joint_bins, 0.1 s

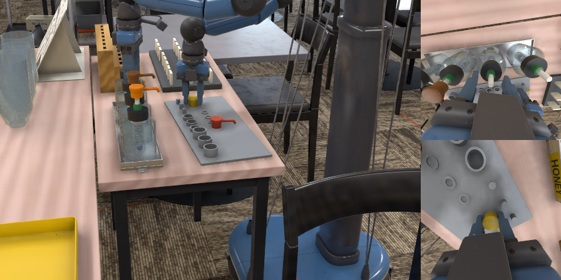R joints -19 -7 90 0 -83 -51, 367 -115 27, 0 0 -100, 94 -34 0, 33. L joints -24 29 68 0 -97 6, 560 0 169, 0 0 -100, -31 -95 0, 54. Torso joints 828. Base. Camera 664 1560 697, -19 -88 -43, -98 20 1

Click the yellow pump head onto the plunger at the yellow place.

128 128 129 128 127 128 65 127 121 138 128 125 129 147 128 128 128 128
